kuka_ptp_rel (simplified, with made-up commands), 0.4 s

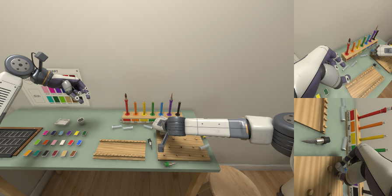R joints 85 33 -105 102 35 -52 32, 613 -80 27, 39 -31 -87, 62 78 0, 7, tips 15 31 124, 15 62 126, 7 44 74, -10 41 66, -22 40 59. L joints 62 49 -26 83 94 -90 21, 585 280 262, -26 -57 -78, -95 31 8, 13, tips 15 -27 124, 15 -66 126, 6 -43 74, -10 -40 66, -21 -39 60. Torso joints 624. Base. Camera 139 1 556, 84 1 -55, 1 -100 0

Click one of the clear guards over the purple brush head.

R: PTP_REL {A1 0.62, A2 0.56, A3 0.68, A4 0.37, A5 1.52, A6 0.11, A7 -0.18}
R: GRIP(0.0)
R: SET_thumb({thumb_x 0.7, thumb_y 4.3, thumb_z -1.5})
R: SET_index({index_x 2.0, index_y -6.1, index_z -2.2})
R: SET_ring({ring_x 0.0, ring_y -0.1, ring_z -1.6})
L: PTP_REL {A1 -0.03, A2 0.05, A3 0.03, A4 0.12, A5 0.02, A6 0.01, A7 0.07}
L: GRIP(13.1)
